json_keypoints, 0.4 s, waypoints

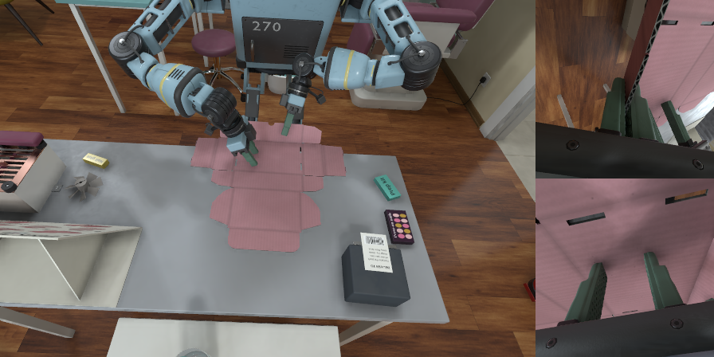R 487 -73 38, 1 43 -90, -100 0 -1, 40. L 384 24 51, 55 -25 -80, 82 0 57, 3. Base. Camera 1061 -42 693, -60 2 -80, -3 100 4
{"right": {"points": [486.1, -124.4, 146.2, 516.7, -73.1, 37.9, 457.0, -72.9, 37.6]}, "left": {"points": [318.2, 54.0, 146.9, 393.2, 24.4, 57.3, 374.6, 24.5, 44.5]}, "base": [0.0, 0.0, 0.000]}

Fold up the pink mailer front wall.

{"right": {"points": [487.6, -143.4, 176.6, 522.2, -92.8, 67.8, 452.5, -93.1, 67.7]}, "left": {"points": [343.6, 53.4, 157.8, 399.1, 24.6, 54.9, 380.7, 24.6, 46.9]}, "base": [-0.3, 0.0, 0.000]}
